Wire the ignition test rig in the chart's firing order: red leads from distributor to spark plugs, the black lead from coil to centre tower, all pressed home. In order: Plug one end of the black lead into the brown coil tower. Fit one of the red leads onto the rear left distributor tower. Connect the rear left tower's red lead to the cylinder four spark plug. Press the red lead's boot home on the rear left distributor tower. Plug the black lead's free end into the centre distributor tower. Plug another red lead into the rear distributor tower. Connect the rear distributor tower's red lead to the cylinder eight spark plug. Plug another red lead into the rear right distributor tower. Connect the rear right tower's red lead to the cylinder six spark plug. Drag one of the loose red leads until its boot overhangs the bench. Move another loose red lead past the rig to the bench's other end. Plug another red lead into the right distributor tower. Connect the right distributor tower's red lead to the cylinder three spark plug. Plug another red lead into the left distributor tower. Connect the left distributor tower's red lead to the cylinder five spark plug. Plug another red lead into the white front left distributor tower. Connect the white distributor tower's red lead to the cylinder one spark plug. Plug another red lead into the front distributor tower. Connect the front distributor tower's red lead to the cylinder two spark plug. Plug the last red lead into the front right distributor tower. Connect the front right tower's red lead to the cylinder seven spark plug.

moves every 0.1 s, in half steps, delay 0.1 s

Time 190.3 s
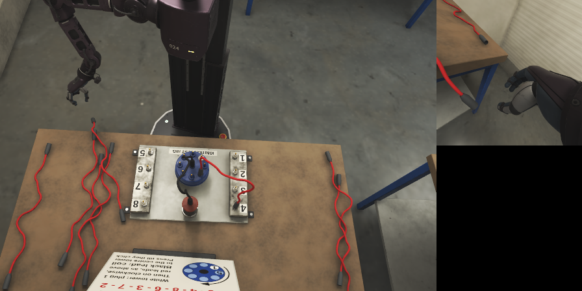C564 R373804445505596474409493458033t513517605i520563605m505562605r492534555l482533550e373705490

hold
R503498499
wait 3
B498503504
B492513516
B484527532
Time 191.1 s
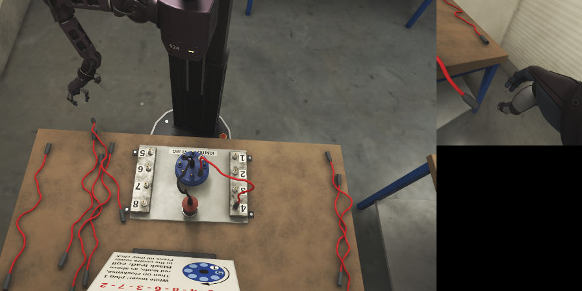C564 R374804444505596474410493458033t513517605i520563605m505562605r492534555l482533550e374705490

B476539547
B472545554
B471546556
B473542552
B479533542
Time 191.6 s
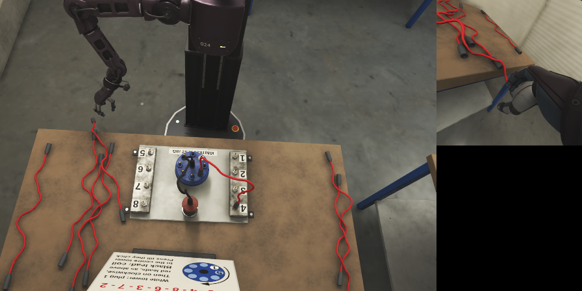C564 R410803431510596475420493441033t513517605i520563605m505562605r492534555l482533550e400705476

B488520525
hold
hold
hold
hold
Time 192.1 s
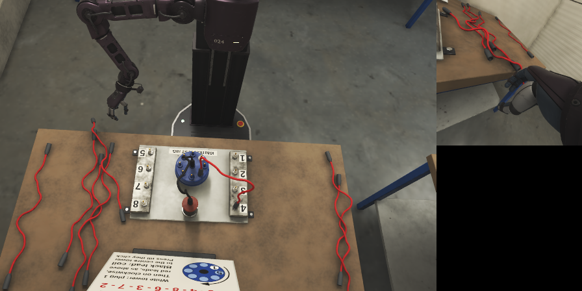C564 R417804429511596476422493437033t513517605i520563605m505562605r492534555l482533550e406705474

hold
hold
hold
hold
R461494500514496504500
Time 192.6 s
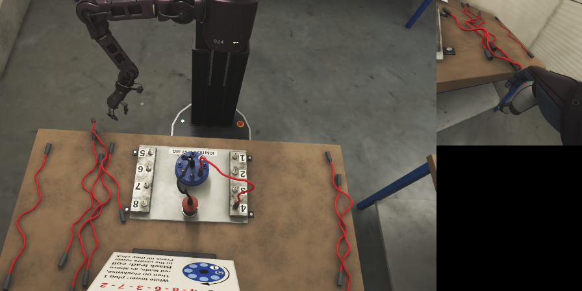C564 R418803429511596476422493437033t513517605i520563605m505562605r492534555l482533550e406705474

R423486500529492509500
R402482499537490510500
R410484499537490510500
R415484499538490508500
R420484497538488508500
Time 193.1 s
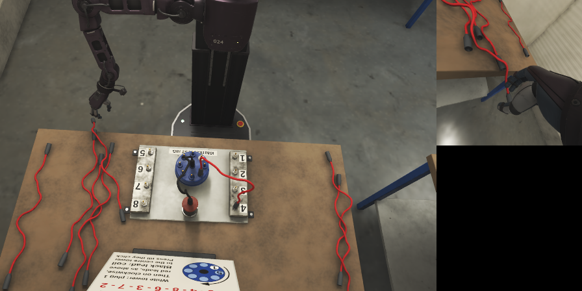C564 R396801430504600505428506431033t513517605i520563605m505562605r492534555l482533550e406695474

R422486498539486507500
R424488498540486505500
R424488498538488504500
R424492498539486502500
R433510498539486500500
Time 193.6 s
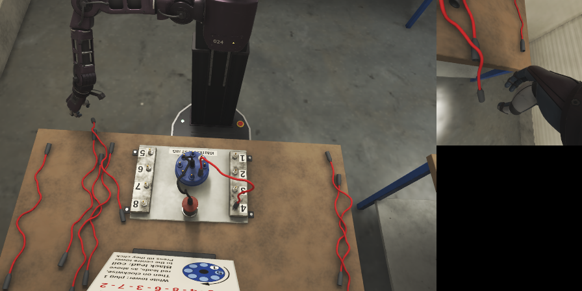C564 R378798430499594533434524429033t513517605i520563605m505562605r492534555l482533550e406696473

R451532497538484498500
R486554498534486498500
R517562497529488498500
R523546497520492500500
R514524498
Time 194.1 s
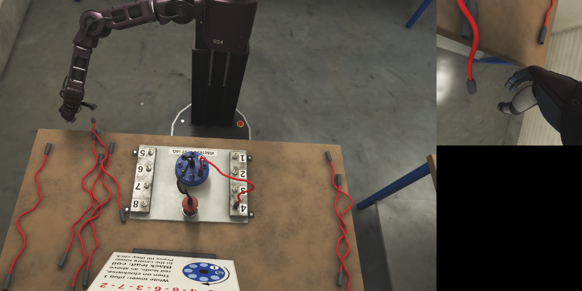C564 R372808430496581558442546432033t513517605i520563605m505562605r492534555l482533550e408715467

R506508501504498502500
R501504503
hold
hold
hold
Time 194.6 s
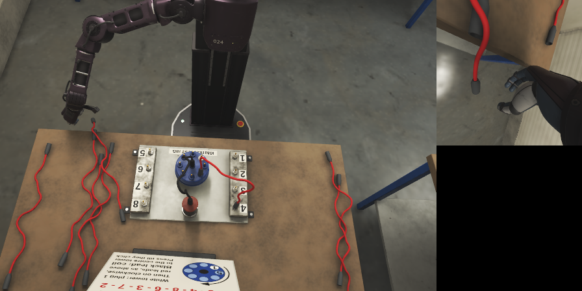C564 R372810431495580560443547433033t513517605i520563605m505562605r492534555l482533550e410719465

R526520501494504495500
R546542501487506490500
R550548501486506487500
R542542499489506491500
R534532498
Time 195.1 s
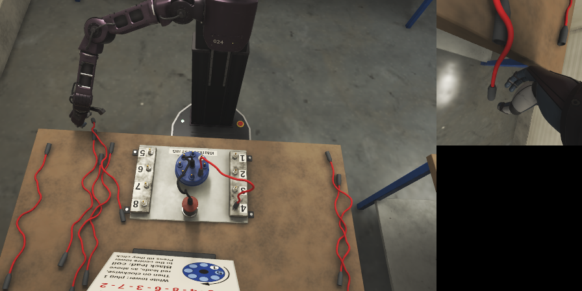C564 R379817430502584554444546431033t513517605i520563605m505562605r492534555l482533550e411721466

R528524497
R519512497
R512506499
R504502502
R499502502
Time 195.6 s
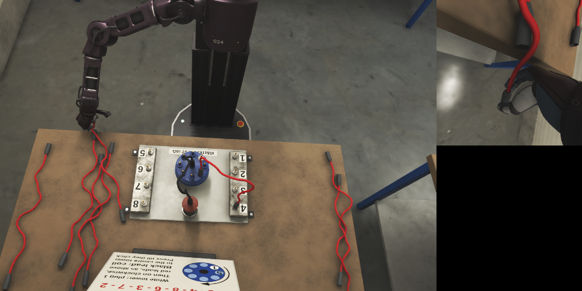C564 R384822430503585553443545431033t513517605i520563605m505562605r492534555l482533550e412725466

hold
hold
R503498499
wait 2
Rt501514500i498493501m498490501
Rt501516500m498492502
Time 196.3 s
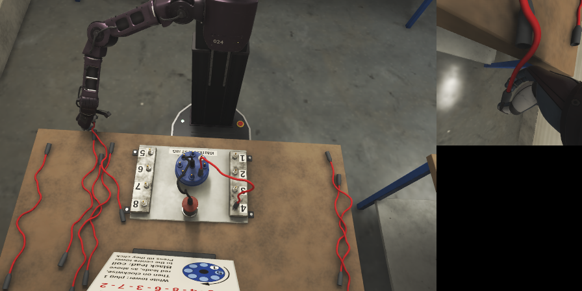C564 R384822430503585553443545431029t513519605i520561605m504561606r492534555l482533550e412725466

Ri499492501m499491501
Ri500492500m500490498
Rt500507498i500492500m500488497
Rt500511496i499492499m500487496
Rt499517494i499492499m501487495
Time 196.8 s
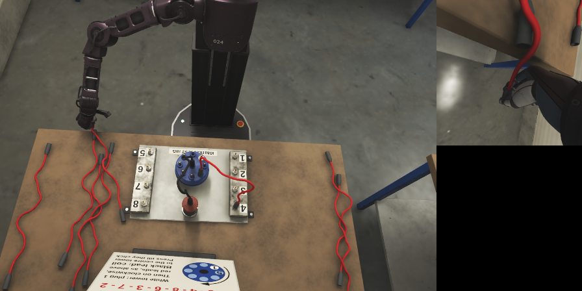C564 R384822430503585553443545431011t515528606i518551607m502551607r492534555l482533550e412725466

Rt499521493i499490498m501487495
Rt499524491i499488497
Rt498527489i498488496
hold
hold
